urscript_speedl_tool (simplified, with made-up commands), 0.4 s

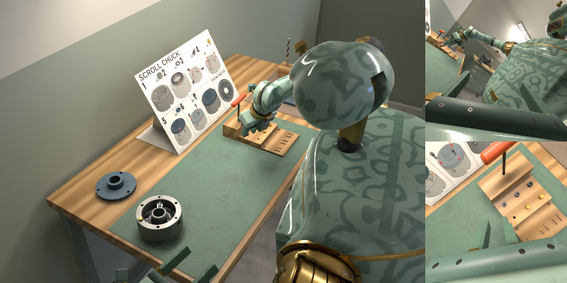R 100 818 1092, -22 89 39, 85 -2 52, 27. L -49 723 520, 73 -21 65, 51 -47 -72, 110. Base. Camera 897, -1 62 79, 100 2 0

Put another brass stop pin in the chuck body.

right: speedl(in_tool([0.039, 0.186, 0.061, -0.17, 0.09, 0.38]), a=5)
right: rq_move(193)
left: speedl(in_tool([0.000, 0.000, 0.000, 0.00, 0.00, 0.00]), a=5)
left: rq_move(0)
set_base([0.000, 0.000, 0.000])
